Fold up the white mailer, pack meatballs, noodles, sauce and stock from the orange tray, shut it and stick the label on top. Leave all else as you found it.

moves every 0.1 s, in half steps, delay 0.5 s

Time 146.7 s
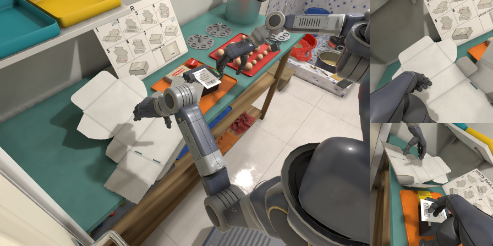C550 R550649444486599498402486484057t515511624i524583625m506583625r490540566l479539560e653588424 L477655380504599517586505450088t515505624i521402625m504401625r488401622l472401605e532649302

L480498471
L498498493
hold
hold
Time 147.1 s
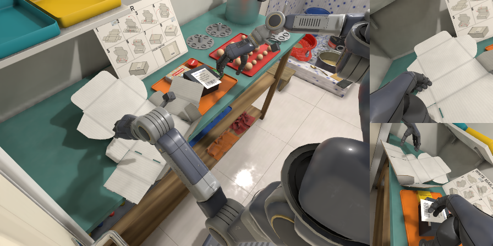C550 R550649444486599498402486484057t515511624i524583625m506583625r490540566l479539560e653588424 L464654362507596526587507452088t515505624i521402625m504401625r488401622l472401605e532651295

hold
L500500497
R501496496 L501500496
hold
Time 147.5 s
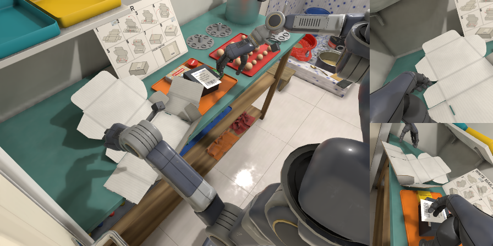C550 R550650444486599498402486484057t515511624i524583625m506583625r490540566l479539560e653588424 L461654358507596528588507452088t515505624i521402625m504401625r488401622l472401605e532651294

hold
L500498497
hold
Li500499500
Lt517490502i501492498m500497500r500499500
Lt545466496i502479492m500486499r499491498l499498499
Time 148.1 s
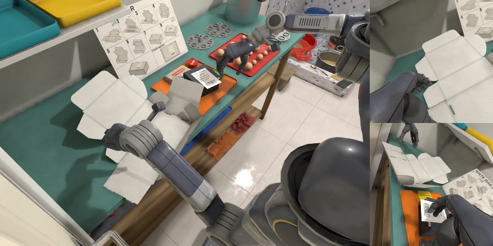C550 R550649443486599498402486484057t515511624i524583625m506583625r490540566l479539560e653588424 L462654358507596527588507452088t515505624i521402625m504401625r488401622l472401605e532651293

Lt556439479i504468483m500466492r497475492l496491495
Lt537421460i505465475m500458484r496466485l492484489
Lt500426455m501467482r496468481l490480482
Lt480452470r498484489l493487488
Lt486483491m500492493r499493493l496492491
Lt494498502i501504504m500505504r500499499
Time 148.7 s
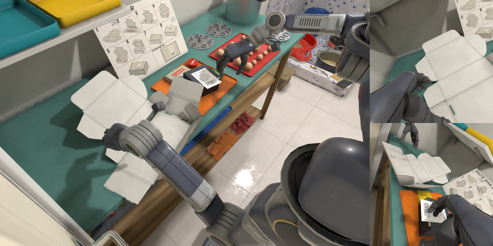C550 R550649443486599498402486484057t515511624i524583625m506583625r490540566l479539560e653588424 L461654358507596527588507452080t549484624i522386620m504391625r487395620l471400605e532651293

Lt494507510i502514513m500552522r501526516l500505504
Lt486513515i502520517m501599500r505579513l506543518
Lt478518514i502522516m501593456r507599472l514577498
Lt480514508i501515509m500552442r505567443l515572461
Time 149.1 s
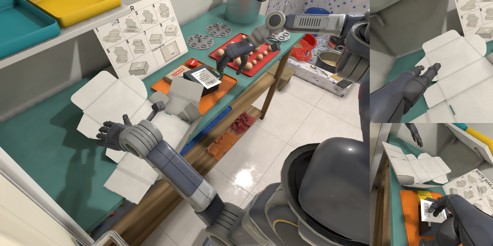C550 R550649443486599498402486484057t515511624i524583625m506583625r490540566l479539560e653588424 L461654358507596527588507452031t563400576i527357598m505351606r483360602l461380589e532651294

Lt486506501i500511505m500512464r502522448l520533452
Lt494503501i499507503l505505470
Lt498503501m500500494l500500491
R495496493 L497504495501500498500i500502501m500499495
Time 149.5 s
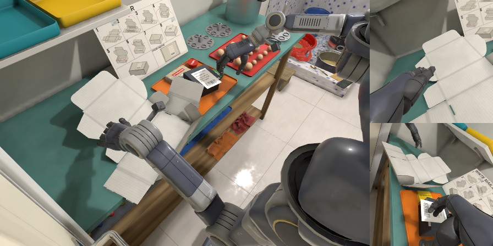C550 R550649443486599498402486484057t515511624i524583625m506583625r490540566l479539560e653588424 L461654358507596527588507452000t551410590i529374613m506432619r486419620l462409606e532651293

R472490474 L476526475509494495500t500502500l500500498
R447482454504498498500e467468527 L452552455520488491500
R429476439505496497500e444448540 L444564449526486488500e510504485
R420474434505498497500e426442543 L448564452526486488500l500499499
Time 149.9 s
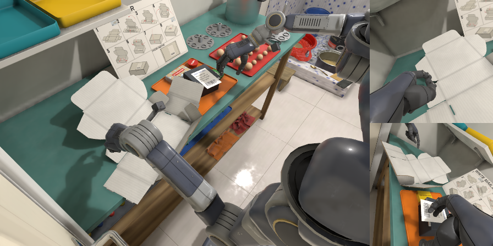C550 R550649443486599498402486484057t515511624i524583625m506583625r490540566l479539560e653588424 L461654358507596527588507452000t533419594i529389621m505461568r490463560l478463557e532651293

R418478433503498497500e416440539 L466566472526492490500
R419482431503496497500 L482566490526498490500
R419488431504496498500 L496560502518498494500
R418496430504498498500e388464519 L504550508508498496500
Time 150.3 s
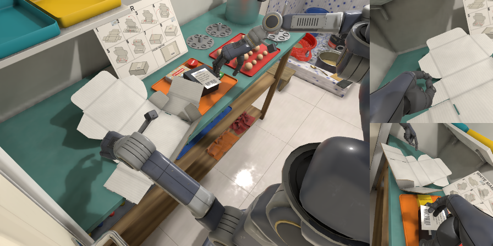C550 R542647437487599499402487483057t515511624i524583625m506583625r490540566l479539560e645581429 L455661352510592537591507458000t533422595i529390621m505460564r490463559l478463555e535652290

R417504431504498498500e388486514 L506530508
R418510433504498498500e387498505 L503508503502500501500
R418520433503498497500e386506497
R420528434504498495500
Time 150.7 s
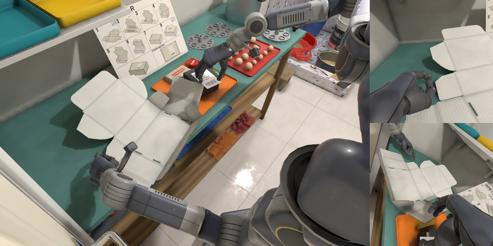C550 R523642422490599502403490480057t515511624i524583625m506583625r490540566l479539560e624568436 L448676348515582555593507464000t533422594i529390621m505460564r490463559l478463554e537653288

R423534436505498497500
R427542440504498498500
R443558450504498498500e414544473
R458572463e434548474 Ll501500501e496498502
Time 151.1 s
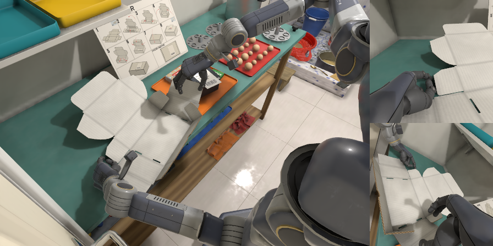C550 R505644407492600505403493477057t515511624i524583625m506583625r490540566l479539560e599566437 L448681350515581557593508465000t533422594i529390621m505460564r490463559l478463554e538653287

R478582479e461558481 Le497504500
R494582495
R502566501 Ll500500501
R503550500
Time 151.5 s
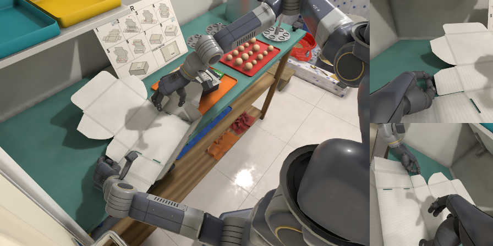C550 R488654393495600507403497476057t515511624i524583625m506583625r490540566l479539560e577574432 L448681350515581557593508465000t533422594i529390621m505460564r490463559l478463554e538653287

R503536500
R503526500
R504520501501500498500 Ll499500500
hold
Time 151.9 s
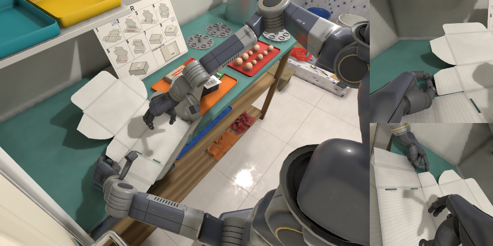C550 R484671390495600508403498475057t515511624i524583625m506583625r490540566l479539560e571587429 L448681350515581557593508465000t533422594i529390621m505460564r490463559l479463554e538653287

Rt503501501
hold
Rt504502501 L503500503498502499500
L517490511497506500500
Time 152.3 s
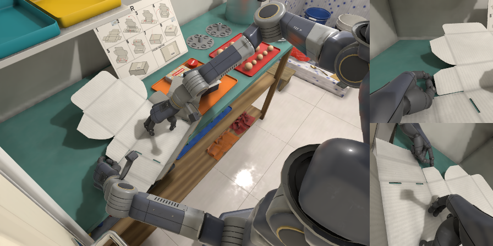C550 R484676389495600508403497475058t513510624i524583625m506583625r490540566l479539560e570590428 L449681350515581557593508464000t533422594i529390621m505460564r490463559l479462555e538653287

L530476520493510502500l501500499
Rt505503500 L530464514486516507500
L529458509481522510500
Rt505504500i500501500 L526462509479526513500i503503501
L522470511476528514500
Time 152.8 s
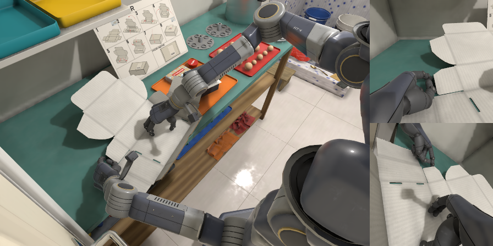C550 R484676389496600509403498475058t513509624i524583625m506583625r490540566l479539560e570589428 L449681350516582556593507463000t533422594i529390621m505460564r490463559l478463555e538653287

Rt506505501i500501500 L512470510477526515500i502503501
L511472512479526516500i502502501
L510478516480524518500
L509482520480524518500
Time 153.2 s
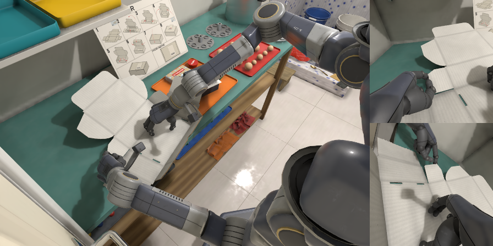C550 R483677389496600509403498475059t513509624i524582625m506583625r490540566l479539560e570589428 L455673351517588545587508452000t533422594i527388620m505460564r490463559l478463554e537653288

Rt506505501 L512488526482524522500
L513496531484522523500i501499500
L512504536486518520500i501499499
Rt507505500 L509508536490514515500i501499499
